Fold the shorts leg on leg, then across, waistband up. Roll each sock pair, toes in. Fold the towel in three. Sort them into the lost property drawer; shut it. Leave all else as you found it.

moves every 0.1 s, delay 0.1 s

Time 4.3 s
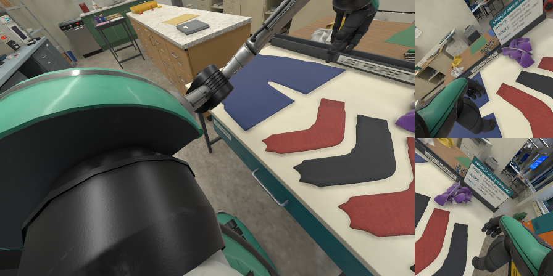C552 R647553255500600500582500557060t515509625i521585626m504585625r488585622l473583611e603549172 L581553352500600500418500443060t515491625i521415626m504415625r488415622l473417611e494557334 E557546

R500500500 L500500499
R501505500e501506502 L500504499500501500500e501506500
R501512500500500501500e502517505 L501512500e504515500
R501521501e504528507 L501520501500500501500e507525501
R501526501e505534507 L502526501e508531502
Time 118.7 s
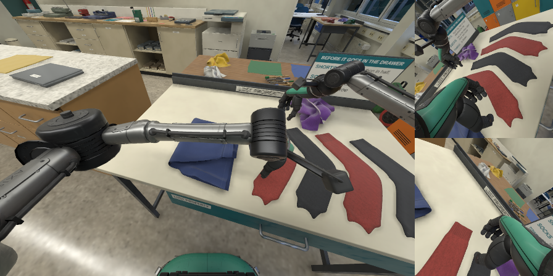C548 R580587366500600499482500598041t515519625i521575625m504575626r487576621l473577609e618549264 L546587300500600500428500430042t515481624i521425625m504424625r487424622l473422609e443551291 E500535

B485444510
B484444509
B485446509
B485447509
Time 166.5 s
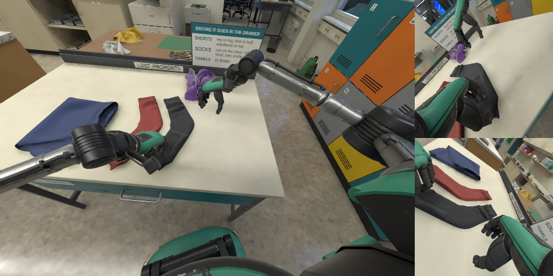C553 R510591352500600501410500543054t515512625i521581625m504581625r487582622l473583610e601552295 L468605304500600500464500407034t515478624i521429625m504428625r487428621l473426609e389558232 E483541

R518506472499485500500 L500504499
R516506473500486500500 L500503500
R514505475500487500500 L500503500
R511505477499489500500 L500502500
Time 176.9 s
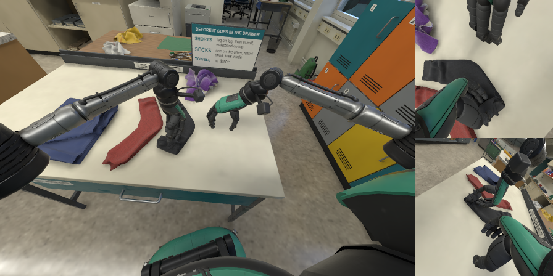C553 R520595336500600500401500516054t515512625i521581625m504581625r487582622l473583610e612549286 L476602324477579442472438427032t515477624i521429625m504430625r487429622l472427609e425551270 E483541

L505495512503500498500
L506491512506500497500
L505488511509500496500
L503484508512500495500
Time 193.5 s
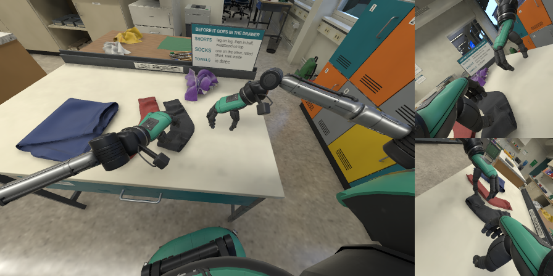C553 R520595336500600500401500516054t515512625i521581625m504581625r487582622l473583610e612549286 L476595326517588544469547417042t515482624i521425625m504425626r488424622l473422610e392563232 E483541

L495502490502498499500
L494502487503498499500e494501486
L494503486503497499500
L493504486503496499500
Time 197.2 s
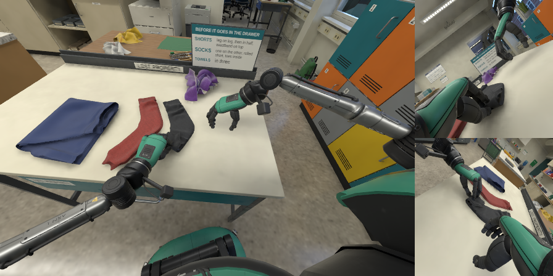C553 R520595336500600500401500516054t515512625i521581625m504581625r487582622l473583610e612549286 L472607320514576563483565426002t515465625i522447626m504448627r488452621l472450609e395577217 E483541

Lt505460479i497524489m501515492
hold
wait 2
L500500500m501516491
L501498499498500500500
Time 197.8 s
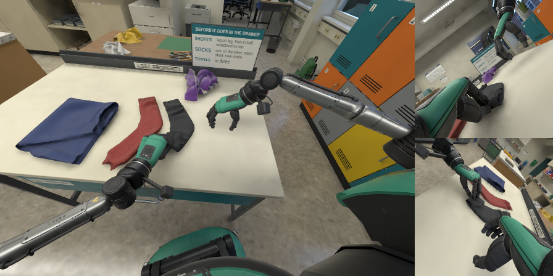C553 R520595336500600500401500516054t515512625i521581625m504581625r487582622l473583610e612549286 L472608320514576563483565426000t516462625i522448626m504448628r488453622l472451609e395577217 E483541

L501496498496500501500
L501492497495500501500
L502490495493500501500i497524488e494487510
L504490492491500502500
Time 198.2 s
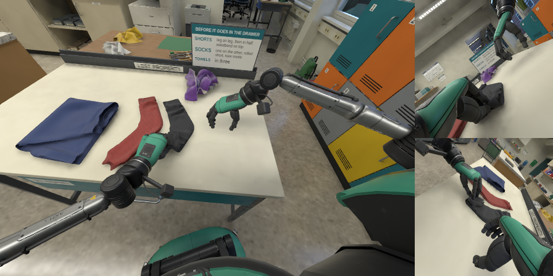C553 R520595336500600500401500516054t515512625i521581625m504581625r487582622l473583610e612549286 L472606318513580559482560422000t516462624i522447626m502451626r488453621l472451609e393574219 E483541

L505491491490500503500
L506493489489500502500
L506493489489500502500i497525488
L506494489489499503500
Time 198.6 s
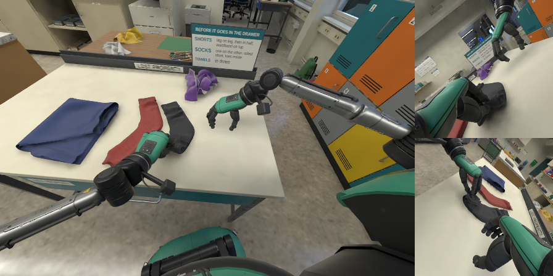C553 R520595336500600500401500516054t515512625i521581625m504581625r487582622l473583610e612549286 L474603315511587548481550415000t516461624i522447626m503452626r488453621l472451609e392571223 E483541

L507495488489499503500
L508496487489499503500
L508496487489499503500
L507497489490499503500
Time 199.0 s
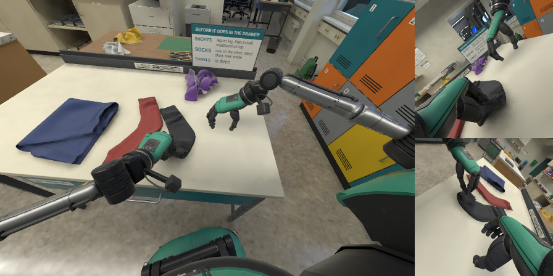C553 R520595336500600500401500516054t515512625i521581625m504581625r487582622l473583610e612549286 L477601309507594532481533408000t515461624i521447627m503452626r488453621l472451609e394569230 E483541

L507498490491500502500
L506499492493500501500
L504499494496500501500
L502499497498500501500
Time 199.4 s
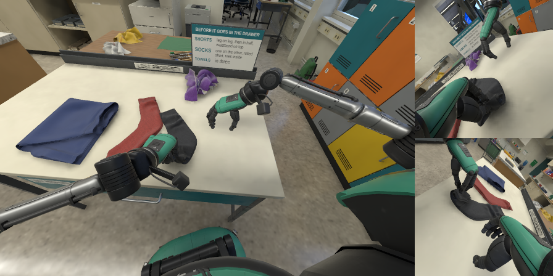C553 R520595336500600500401500516054t515512625i521581625m504581625r487582622l473583610e612549286 L480601304505598521481522404000t515461624i521447627m503452626r488453621l472451609e396569234 E483541

hold
hold
hold
L500498501498499500500
L501495502496498501500
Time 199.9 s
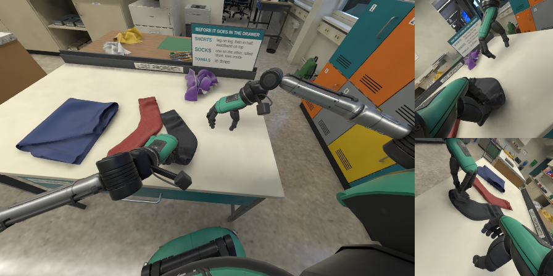C553 R520595336500600500401500516054t515512625i521581625m504581625r487582622l473583610e612549286 L480601304504598520481521404000t515461624i521447627m503452626r488453621l472451609e396569235 E483541

L502492505494496501500
L503491507493496501500
L503490510491495502500e512493524
L503490511489494502500
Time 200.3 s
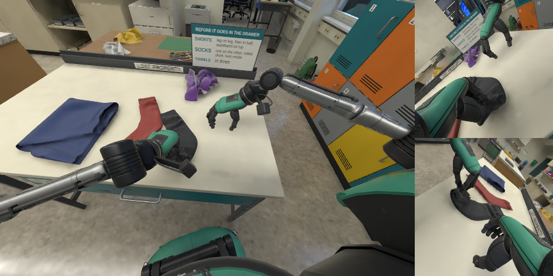C553 R520595336500600500401500516054t515512625i521581625m504581625r487582622l473583610e612549286 L481598306503599511486512402000t515461624i521447627m503452626r488453621l472451609e400568242 E483541

L503491512489494502500
L503493512489494502500
L502494514488494501500
L502495515488494501500
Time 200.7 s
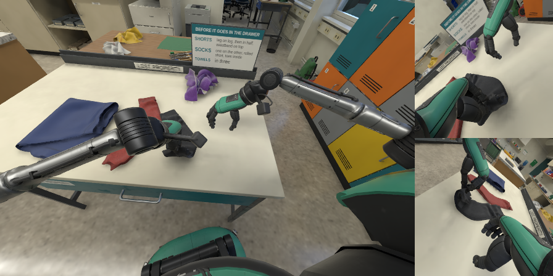C553 R520595336500600500401500516054t515512625i521581625m504581625r487582622l473583610e612549286 L482595310500600495494495400000t515460624i521447627m503452626r488453621l472451609e406565252 E483541

L502496516489495501500
L502497516489495501500
L501498516489494500500
L500499516489494500500
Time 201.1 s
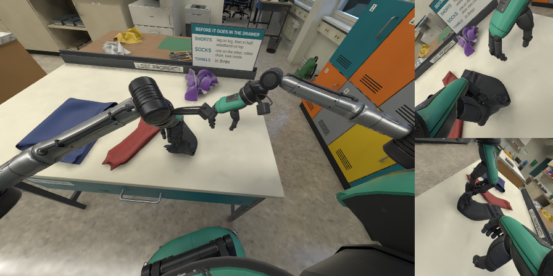C553 R520595336500600500401500516054t515512625i521581625m504581625r487582622l473583610e612549286 L482593316501598478502478402000t515460624i521447627m503452626r488453621l472451609e414563259 E483541

L499500516489494500500
L499502516489494499500
L499505516489493499500
L498506517490493499500
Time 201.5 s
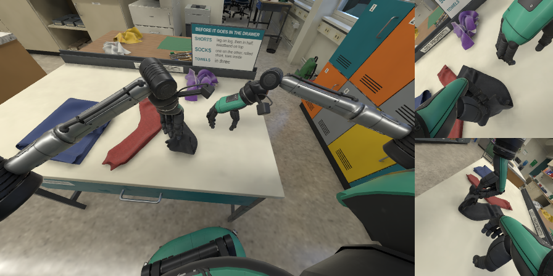C553 R520595336500600500401500516054t515512625i521581625m504581625r487582622l473583610e612549286 L482594322505593463510462408000t515460624i521447627m503452626r488453621l472451609e420561264 E483541

L497507516490494499500e512489511
L496508515490494499500e510485511
L496508515491494499500e512488510
L497508514492494498500e514494507
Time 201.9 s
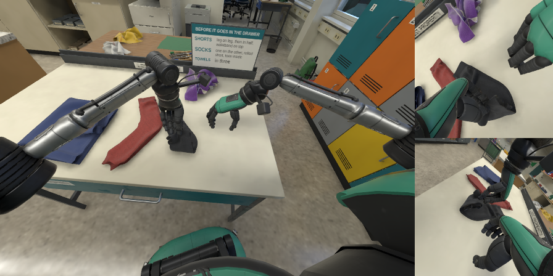C553 R520595336500600500401500516054t515512625i521581625m504581625r487582622l473583610e612549286 L481596327509587451516450415000t515460624i521447627m503452626r488453621l472451609e424558268 E483541

L497509513493494498500
L496510512494494499500
L496510511495494499500
L497509509495495499500
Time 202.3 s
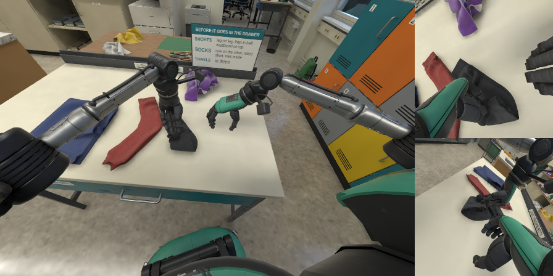C553 R520595336500600500401500516054t515512625i521581625m504581625r487582622l473583610e612549286 L479601333517580442522440424000t515460624i521447626m503452626r488453621l472451609e432556271 E483541

L498507506496496499500
L499505504498497499500
hold
L499501500
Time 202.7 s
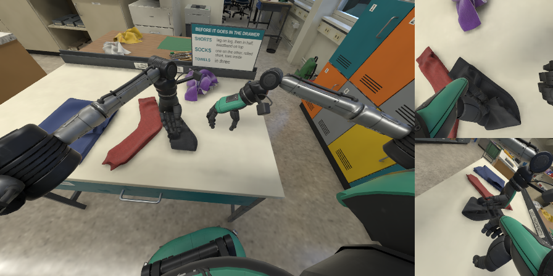C553 R520595336500600500401500516054t515512625i521581625m504581625r487582622l473583610e612549286 L479604336522576439525435428000t515460624i521447626m503452626r488453621l472451609e434555272 E483541

hold
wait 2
Lt505465481i497524489m503511494r500499500l500499501
Lt503477490i499514494m502503497r499494501l499494501
Lt501498498i499498498m501492500r499490501l499489501
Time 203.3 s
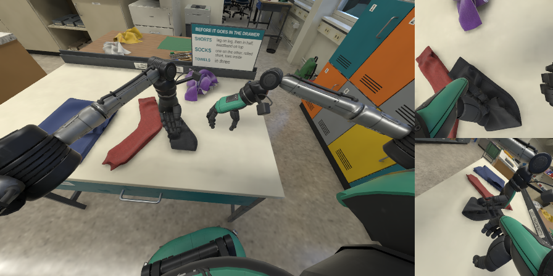C553 R520595336500600500401500516054t515512625i521581625m504581625r487582622l473583610e612549286 L479604336521577439525436428000t515460624i522447627m502452626r488453621l472451609e434556272 E483541

Lt500510500i499490499m502485500r500485500l500484500
Lt499512501i498489499m501487500l501488500
Lt499512501i499491499m501489499r501492500l501494499
Lt500504501i500497500m500496500l501498499
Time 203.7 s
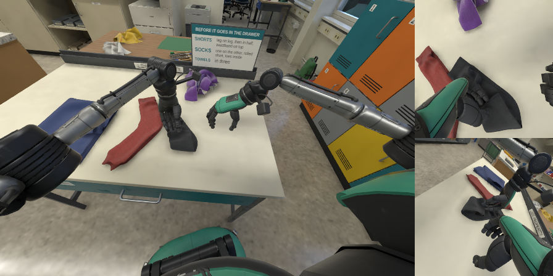C553 R520595336500600500401500516054t515512625i521581625m504581625r487582622l473583610e612549286 L479604336521577439525436428020t515471624i521435625m504436625r487437622l472434610e434556272 E483541

Lm500499500
Lt500499500m500501500
Li500501500
Lm500501500
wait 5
L499499503501500501500t500504500i500496500m500496500r500496500l500496500
L498499506503500501500t500509500i500490500m500491500r500490500l500490500
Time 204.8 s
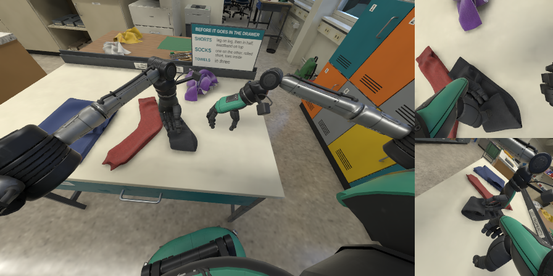C553 R520595336500600500401500516054t515512625i521581625m504581625r487582622l473583610e612549286 L479604336521577440526436427022t515472625i521435625m504435625r488434622l472433609e434555272 E483541

L498497510505501502500t500511500i500489500m500489500r500490500l500489500
L497496511507501502500r500493500l500492500
L497493511510500503500
L496490509512500504500
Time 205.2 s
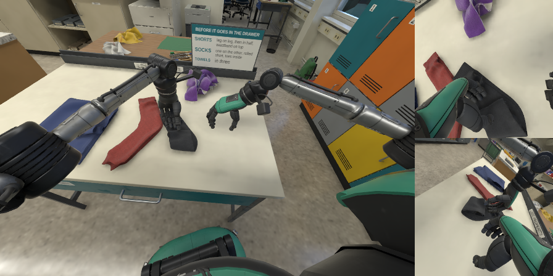C553 R520595336500600500401500516054t515512625i521581625m504581625r487582622l473583610e612549286 L477602341518583447527444422043t515482625i521424625m504424625r488424622l472421609e433554272 E483541

L497484507514500504500
L499481504514500504500
L500481500514500504500
L501484496514500505500
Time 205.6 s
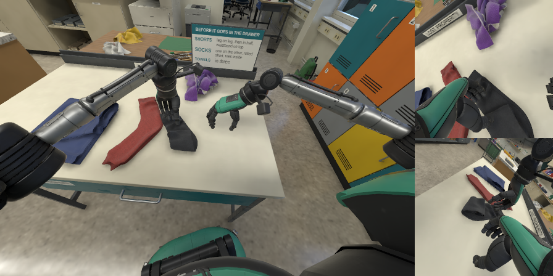C553 R520595336500600500401500516054t515512625i521581625m504581625r487582622l473583610e612549286 L476596343512593465530463412044t515483625i521424625m504424625r488424622l472421609e427554270 E483541

L503486492514500505500e482498494
L504486488514500504500
L504488486514500504500
L505491484514501504500
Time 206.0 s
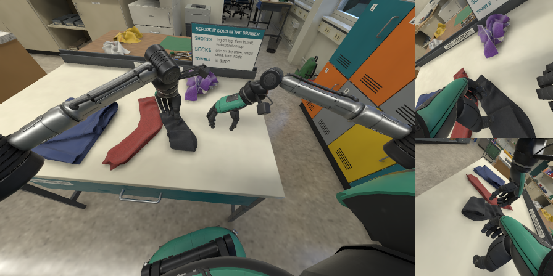C553 R520595336500600500401500516054t515512625i521581625m504581625r487582622l473583610e612549286 L477590340505599485532484407044t515483625i521424625m504424625r488424622l472421609e420553267 E483541

L505495484513502504500
L505497483512503503500
L505500483512505503500
L505500482512507503500
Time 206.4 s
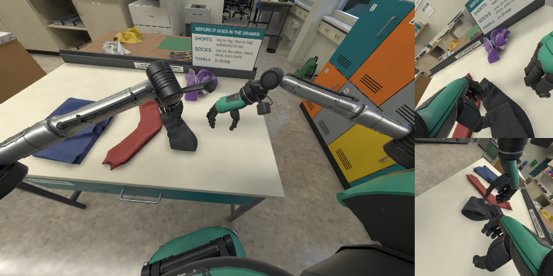C553 R520595336500600500401500516054t515512625i521581625m504581625r487582622l473583610e612549286 L479589334499600504528504404044t515483625i521424625m504424625r488424622l472421609e415555263 E483541

L505501481512507502500
L505502480512507502500e486502489
L506503479512507502500
L506503478511507502500
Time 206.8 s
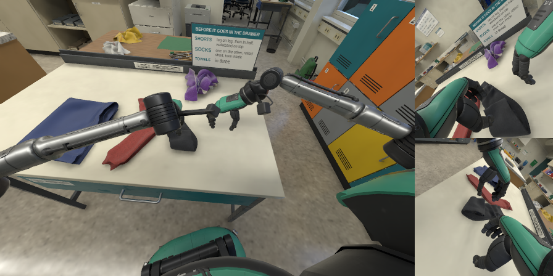C553 R520595336500600500401500516054t515512625i521581625m504581625r487582622l473583610e612549286 L481589328497598520519520404044t515483625i521424625m504424625r488424622l472421609e410557260 E483541

L506504479510507502500
L505504481509506502500
L504504485507504501500
L502503489505503501500
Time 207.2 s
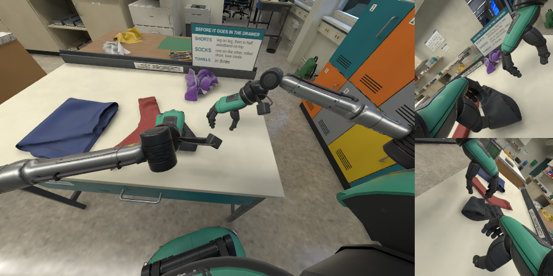C553 R520595336500600500401500516054t515512625i521581625m504581625r487582622l473583610e612549286 L484591320497594535510535407044t515483625i521424625m504424625r488424622l472421609e406559254 E483541

hold
L501500498
hold
hold
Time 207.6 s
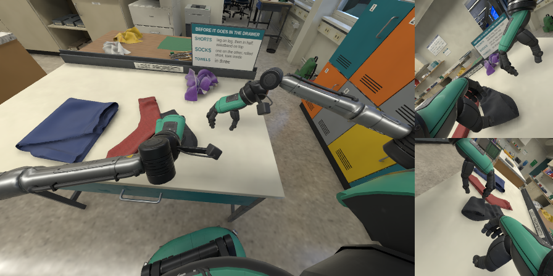C553 R520595336500600500401500516054t515512625i521581625m504581625r487582622l473583610e612549286 L484591318497593537508537408044t515483625i521424625m504424625r488424622l472421609e405560254 E483541

L500502499501501500500
L500504497503501500500
L500508495505502500500
L501510495507503500500
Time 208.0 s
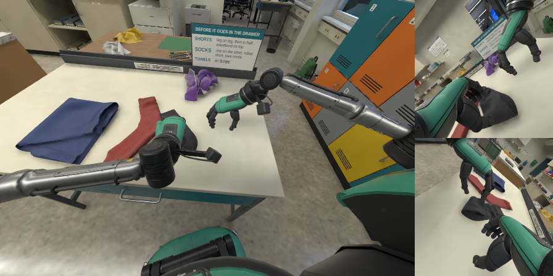C553 R520595336500600500401500516054t515512625i521581625m504581625r487582622l473583610e612549286 L485593317497591541506541409044t515483625i521424625m504424625r488424622l472421609e404561252 E483541

L501512495508504500500e495504492
L502513495509504499500e495505492
L501513496510504500500e495506491
L501514497510504500500
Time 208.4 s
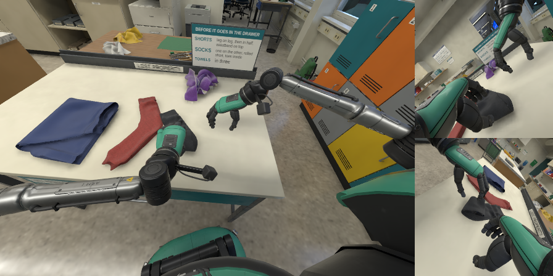C553 R520595336500600500401500516054t515512625i521581625m504581625r487582622l473583610e612549286 L485597316499586550502550414044t515483625i521424625m504424625r488424622l472421609e403562250 E483541

L500513499509503500500
L500513500508502499500
L500511503506501499500
L501510504505501500500
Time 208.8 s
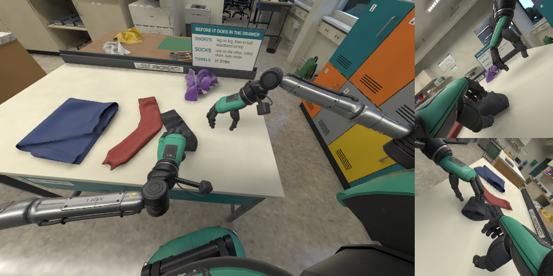C553 R520595336500600500401500516054t515512625i521581625m504581625r487582622l473583610e612549286 L485603317501579561499561421044t515483625i521424625m504424625r488424622l472421609e402567246 E483541

L501507505503500500500
L500505503502500500500
L499502502
hold
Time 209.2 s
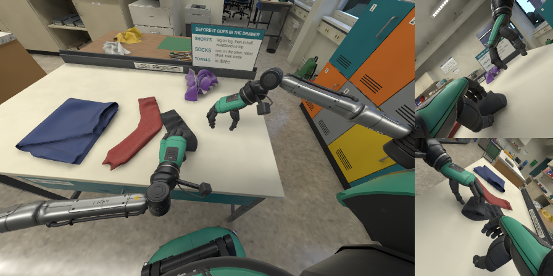C553 R520595336500600500401500516054t515512625i521581625m504581625r487582622l473583610e612549286 L486605318501577564499564423043t515482624i521424625m504424625r488424622l472421609e403568246 E483541

hold
L500502501t500495500i500505500m500505500r500506500l500506500
L500502502
L500502502t500495500i500505500m500505500r500506499l500506500
L500501502t500496500i500505500m500505500r500506500l500506500
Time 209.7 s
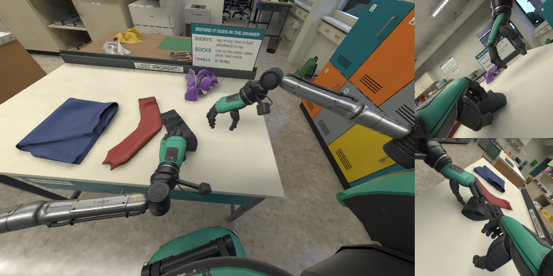C553 R520595336500600500401500516054t515512625i521581625m504581625r487582622l473583610e612549286 L485605318501577564499564423035t515477624i521428625m504428625r488428622l472426609e403568246 E483541

L500501501i500505500m500505500r500505500l500505500
L500501501t500496500i500505500m500505500r500505500l500505500
L500501501t500496500i500505500m500505500r500506500l500505500
L500501501t500496500i500505500m500505500r500505500l500505500
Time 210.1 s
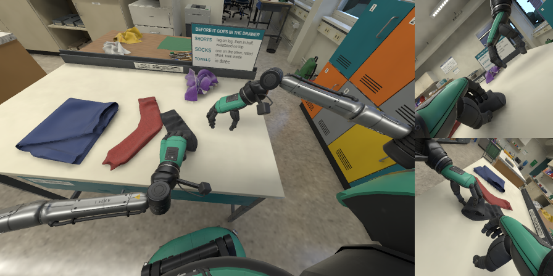C553 R520595336500600500401500516054t515512625i521581625m504581625r487582622l473583610e612549286 L485606319501577564499564423023t515473624i521434625m504434625r488436622l472433609e403569246 E483541

L501501501t500496500i500505500m500505500r500505500l500505500
L501501502t500496500i500505500m500505500r500506500l500505500
L500501502t500496500i500505500m500505500r500506500l500505500e501498503
L500501501t500495500i500506500m500506500r500506500l501505500
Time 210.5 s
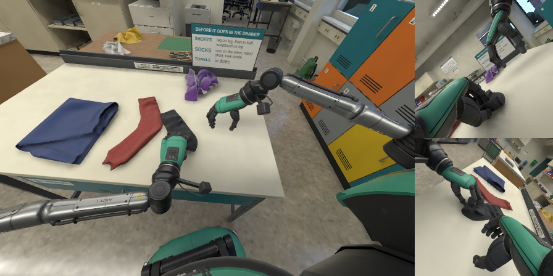C553 R520595336500600500401500516054t515512625i521581625m504581625r487582622l473583610e612549286 L486607320501577564499564423013t515468624i521440626m504440626r488443622l472440609e404569246 E483541

L500501501t500495500i500506500m500506500r500506500l501505500
L500502501t500494500i500507500m500506500r500506499l500505500
L500502501t500493499i500508499m500507499r500506499l500505500
L500502501t499497499i500509498m500508499l500505500
